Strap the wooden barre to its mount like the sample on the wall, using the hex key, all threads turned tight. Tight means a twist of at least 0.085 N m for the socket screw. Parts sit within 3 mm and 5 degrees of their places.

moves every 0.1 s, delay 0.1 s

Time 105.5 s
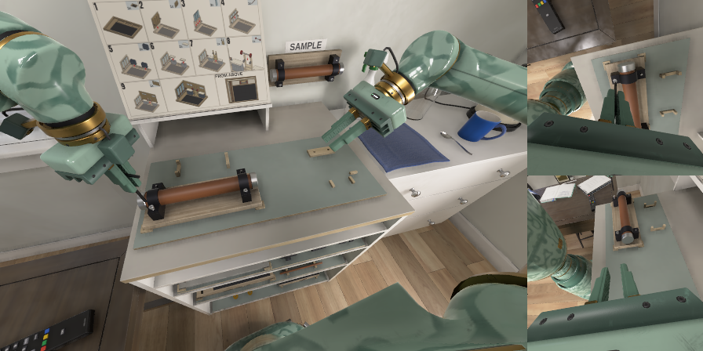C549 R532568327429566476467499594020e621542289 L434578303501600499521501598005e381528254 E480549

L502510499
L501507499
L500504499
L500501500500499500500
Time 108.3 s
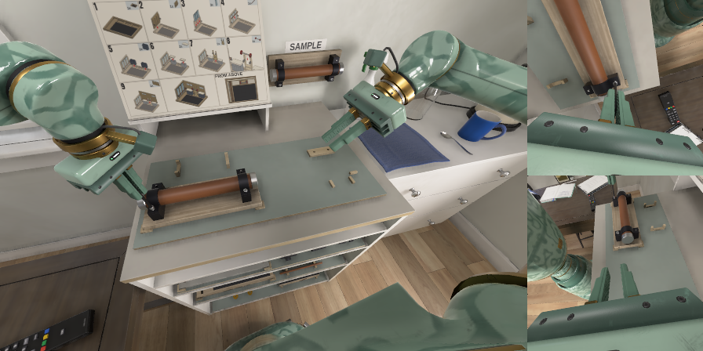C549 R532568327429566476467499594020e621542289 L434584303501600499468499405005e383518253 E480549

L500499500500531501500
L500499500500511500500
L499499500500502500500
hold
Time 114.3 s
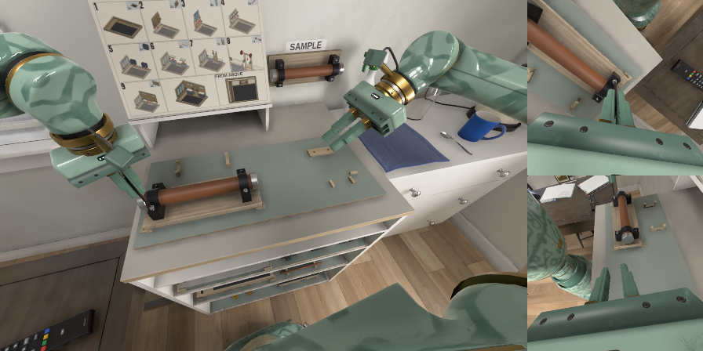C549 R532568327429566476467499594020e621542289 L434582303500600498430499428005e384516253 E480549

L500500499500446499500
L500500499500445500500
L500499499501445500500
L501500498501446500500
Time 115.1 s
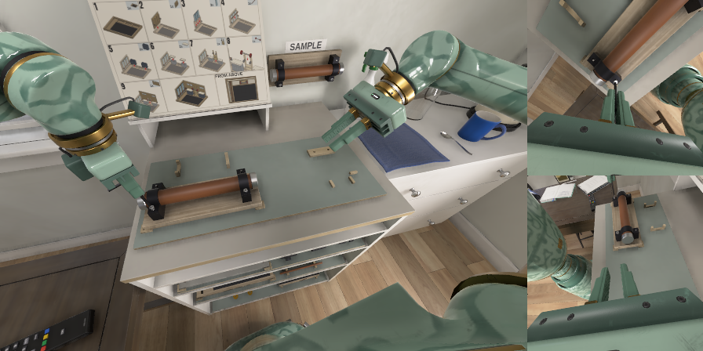C549 R532568327429566476467499594020e621542289 L434582303501600498577499437005e382521253 E480549

L501499499501445500500e500503501
L501499499500445500500
L501499499500445500500
L501500500501445500500
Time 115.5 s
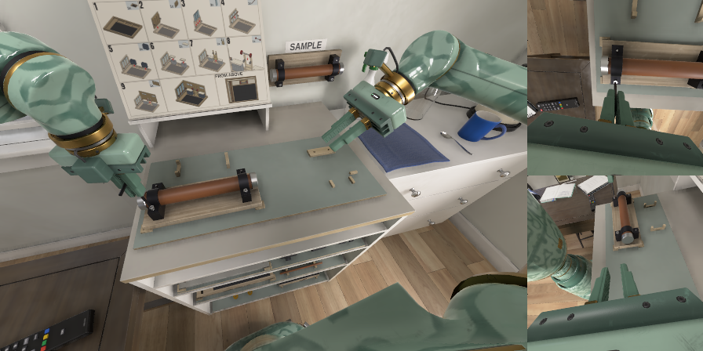C549 R532568327429566476467499594020e621542289 L435582303501600498599500515005e382523253 E480549

L500500500501445500500
L500500500500445500500
L501501500500445499500
L501501500501445500500
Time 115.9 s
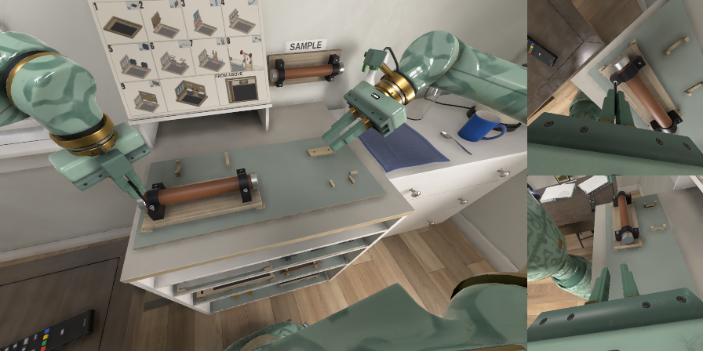C549 R532568327429566476467499594020e621542289 L435582303500600499563501578005e382527254 E480549

L500501500501448500500
L501503500500460500500
L500506500500476500500
L500504500500496500500
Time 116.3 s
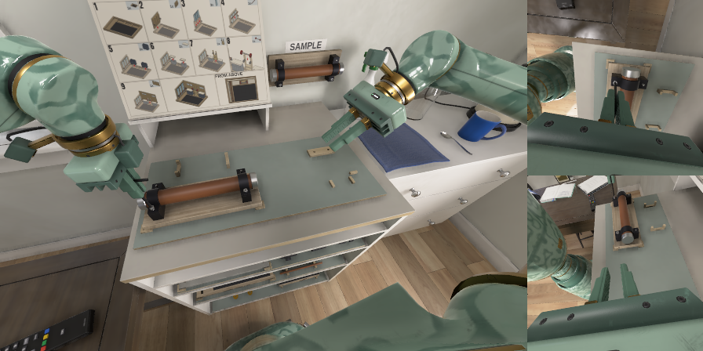C549 R532568327429566476467499594020e621542289 L435583303500600498484502599005e382532255 E480549

L500501499500513500500
L500500499500532500500
L500500499500548500500
L500500499499554500500
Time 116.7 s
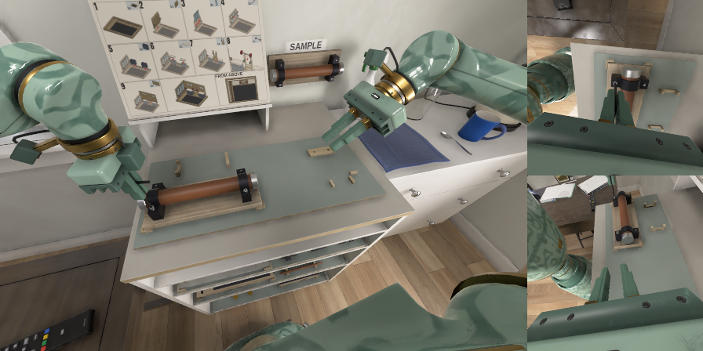C549 R532568327429566476467499594020e621542289 L435584303501600499501501600005e381532255 E480549

L500500499499554501500
L499500498500555501500
L499500498500555500500
L499500499499555500500
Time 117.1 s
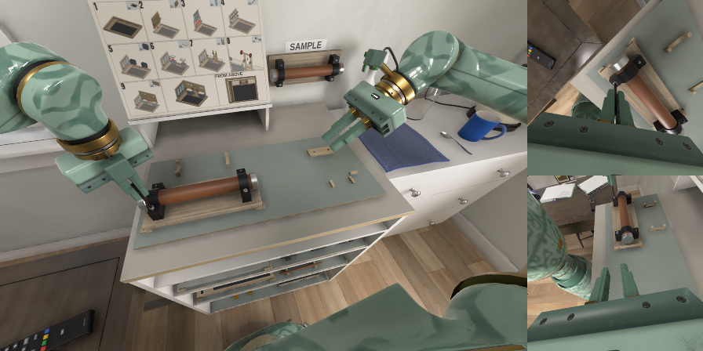C549 R532568327429566476467499594020e621542289 L435584303500600498566501575005e382527254 E480549

L499500499499555501500
L499500499500555501500
L499500499500555500500
L499500500499555500500
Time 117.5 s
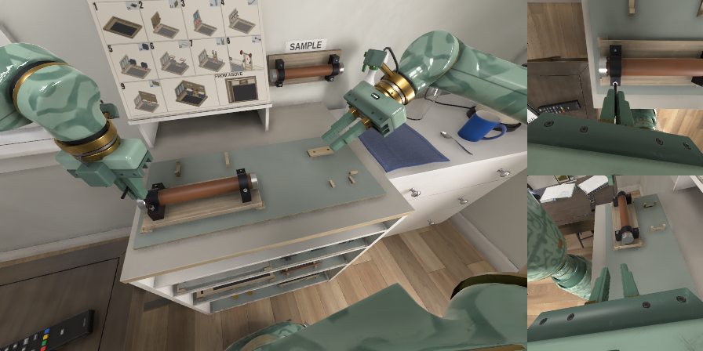C549 R532568327429566476467499594020e621542289 L435584303501600499600499500005e382524253 E480549

L499500500499555501500
L499500500500555501500
L499500500500555500500
L499500500499555500500
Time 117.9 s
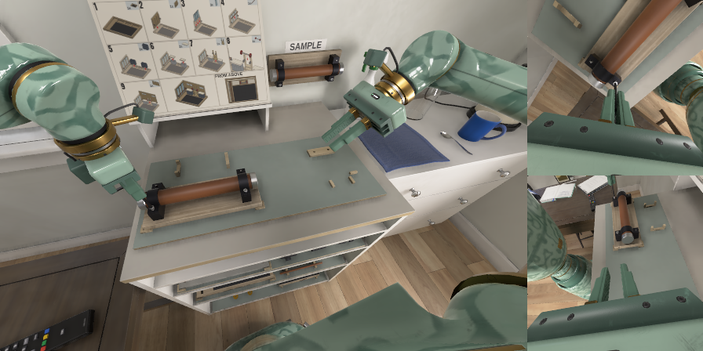C549 R532568327429566476467499594020e621542289 L434585303501600499559499419005e382521253 E480549

L499500500499555501500
L500500500500555501500
L500500500500555501500
L500500500500555501500
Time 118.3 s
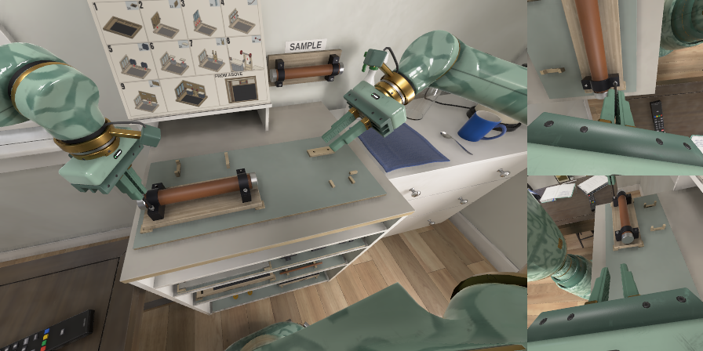C549 R532568327429566476467499594020e621542289 L434585303501600499479499402005e383518253 E480549

L500500500499551501500
L500500500499532501500
hold
hold
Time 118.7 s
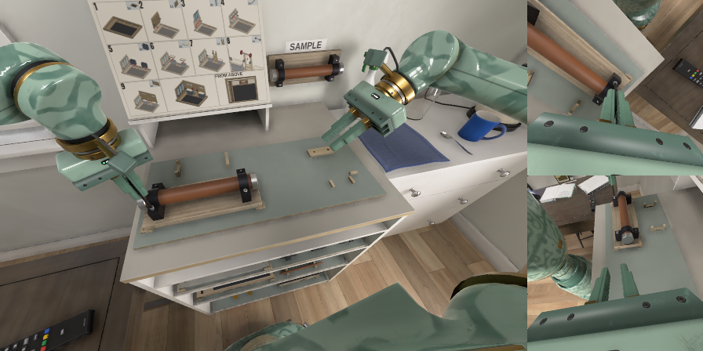C549 R532568327429566476467499594020e621542289 L434585303501600498422499438005e384516253 E480549

L499500500500500500500
hold
hold
L500495499
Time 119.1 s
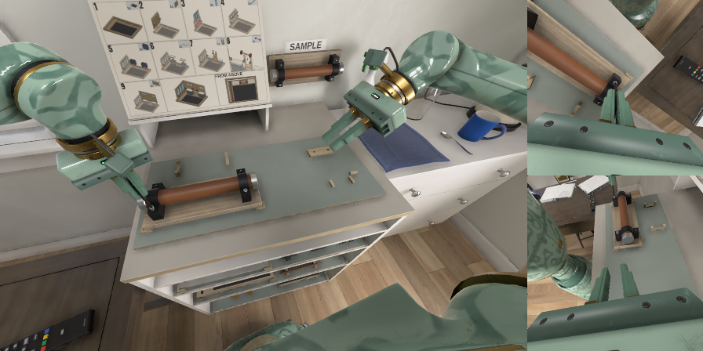C549 R532568327429566476467499594020e621542289 L434585303501600498421500439005e384516253 E480549

L500492499500497500500
L499493499501478500500
L499497499501456500500
L500500499500447500500
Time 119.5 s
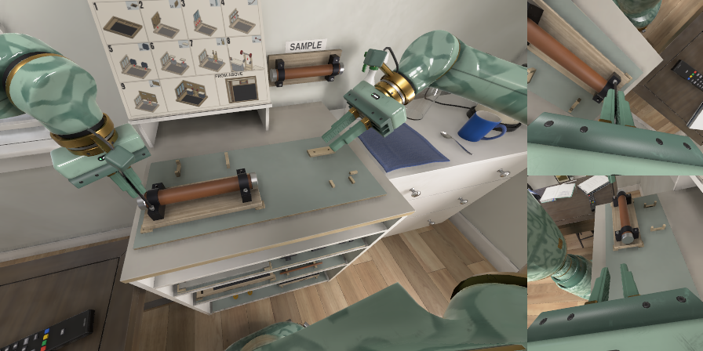C549 R532568327429566476467499594020e621542289 L434582303501600499430500428005e384515252 E480549

L500500499500446500500
L500499499501445500500
L500500499501445500500
L501500499501445499500
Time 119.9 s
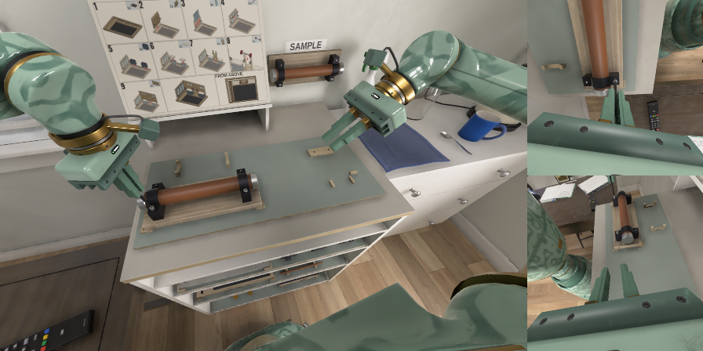C549 R532568327429566476467499594020e621542289 L434582303500600498505498400005e383518253 E480549

L501500498501445499500
L500499499500446500500
L500499499500445500500e500502501
L501500499501445500500
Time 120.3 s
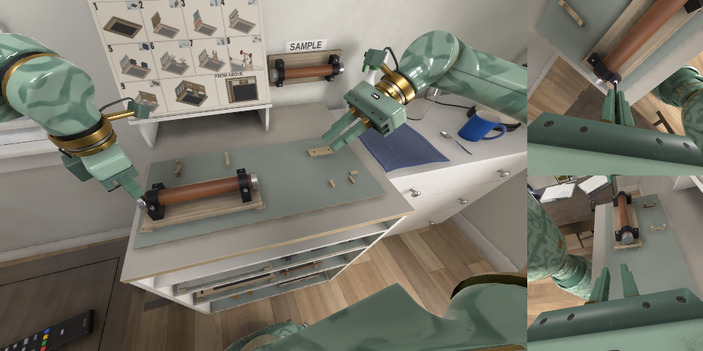C549 R532568327429566476467499594020e621542289 L434582303501600498577498437005e382521253 E480549

L501500499501445500500
L501499499500445500500
L501499500500445500500
L501500500500445500500
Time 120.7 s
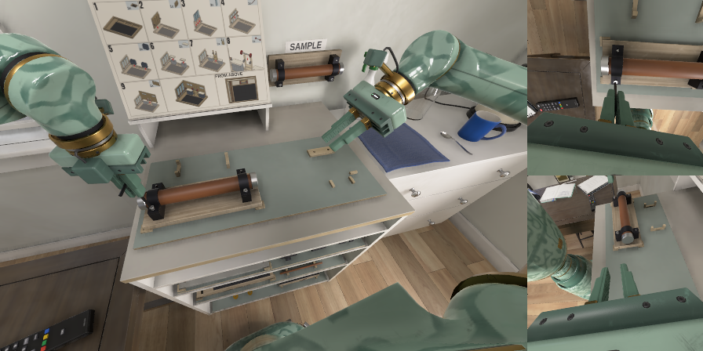C549 R532568327429566476467499594020e621542289 L435582303501600499599500516005e382523253 E480549

L501500500501445500500
L501500500501445500500
L500500500501445499500
L500500500500445499500
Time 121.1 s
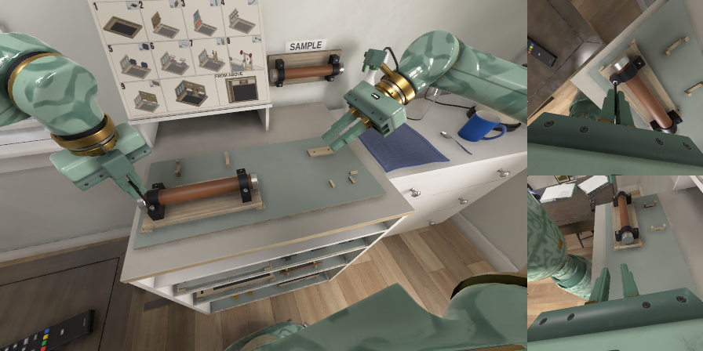C549 R532568327429566476467499594020e621542289 L435582303500600499563501578005e382527254 E480549

L501502500500448500500
L501504500500461500500
L500506500500477500500
L500504499500495500500
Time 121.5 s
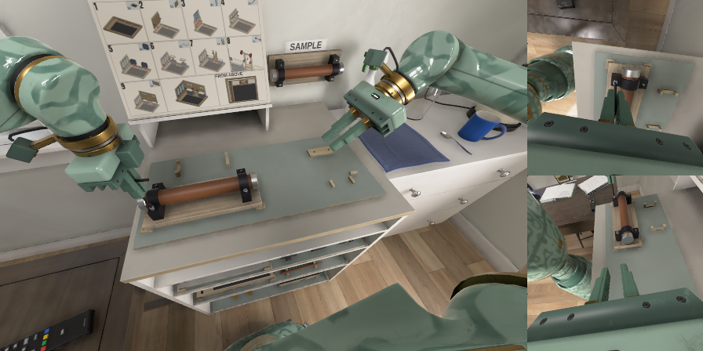C549 R532568327429566476467499594020e621542289 L435583303501600498489502599005e382531255 E480549

L500501499500513500500
L500500499500533500500
L500500499500548500500
L500500498500553501500
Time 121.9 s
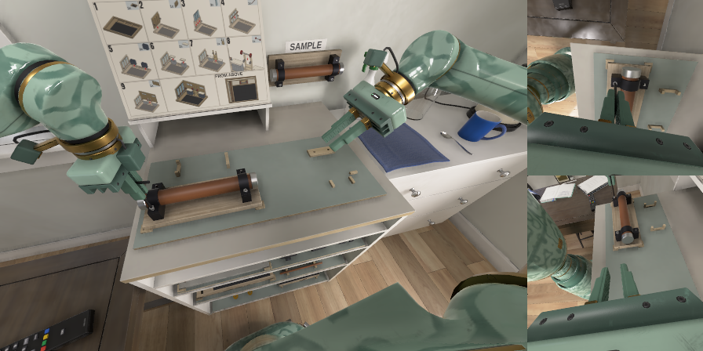C549 R532568327429566476467499594020e621542289 L435585303501600498501502600005e381531255 E480549

L500500499500554501500
L499500499499555500500
L499500499499555500500
L499500499500555501500
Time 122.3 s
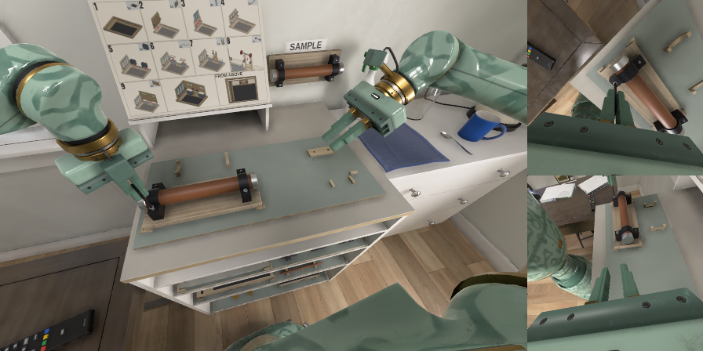C549 R532568327429566476467499594020e621542289 L435585303501600498574500567005e382527254 E480549

L499500499500555501500
L499500499500554500500
L499500500499555500500
L499500500499555501500
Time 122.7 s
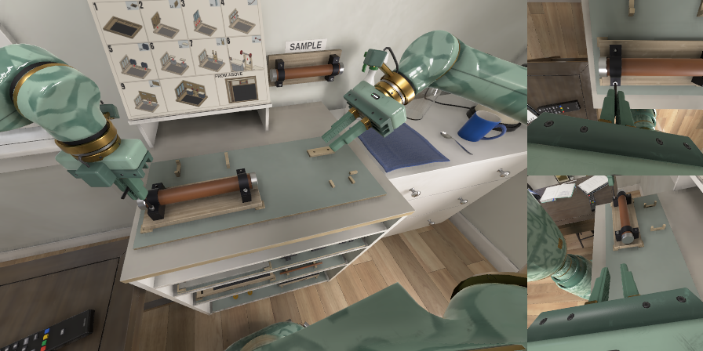C549 R532568327429566476467499594020e621542289 L435585303501600499599499490005e382523253 E480549

L499500500500555501500
L499500500500555500500
L499500500500555500500
L499500500500555501500
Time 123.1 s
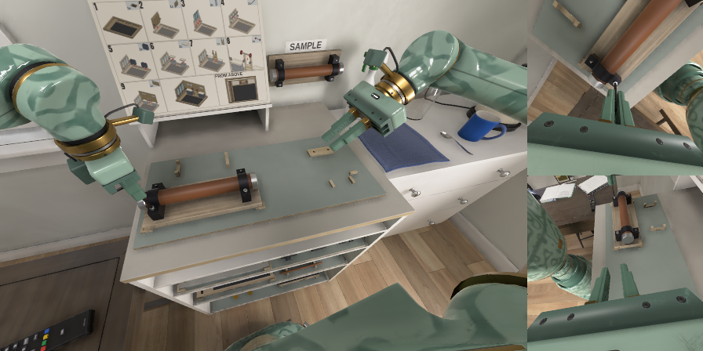C549 R532568327429566476467499594020e621542289 L434585303501600498559498419005e382520253 E480549

L500500500500555501500
L500500500499555501500
L500500500499555501500
L500500500499555500500
